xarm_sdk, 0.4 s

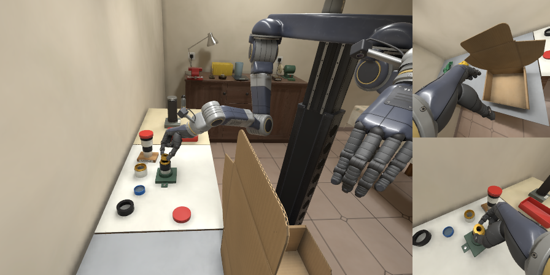R 541 -216 905, 52 5 -85, 9 -100 0, 15, tips 15 24 124, 15 64 125, 7 44 63, -10 42 56, -22 42 51. L 464 322 1145, 0 0 -100, -100 0 0, 96, tips 15 12 123, 21 -106 124, 4 -106 125, -13 -107 122, -28 -104 102. Base. Camera 846 393 1342, -56 -68 -47, -79 61 5
right.set_servo_cartesian([540.9, -216.1, 905.1, -179.8, -31.8, 4.8])
right.set_gripper_position(132)
right.move_thumb(15.0, 24.2, 124.4)
right.move_index(15.3, 63.7, 125.1)
right.move_middle(6.7, 44.4, 63.4)
right.move_ring(-9.9, 42.3, 56.3)
right.move_little(-21.9, 42.3, 51.1)
left.set_servo_cartesian([463.8, 322.3, 1144.7, 179.8, -0.1, -90.0])
left.set_gripper_position(850)
left.move_thumb(15.1, 12.0, 123.1)
left.move_index(21.1, -105.6, 124.2)
left.move_middle(4.0, -106.2, 125.3)
left.move_ring(-12.5, -106.9, 121.5)
left.move_little(-28.1, -104.4, 102.2)
base.move(0.0, 0.0, 0.0)

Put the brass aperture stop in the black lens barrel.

right.set_servo_cartesian([542.0, -219.8, 901.0, -179.7, -32.2, 4.7])
right.set_gripper_position(2)
right.move_thumb(15.7, 32.9, 122.2)
right.move_index(16.4, 54.5, 122.3)
right.move_ring(-10.0, 42.5, 56.2)
right.move_little(-21.2, 41.5, 51.6)
left.set_servo_cartesian([464.1, 322.8, 1144.5, 179.8, -0.2, -90.0])
base.move(0.2, 0.0, 0.0)
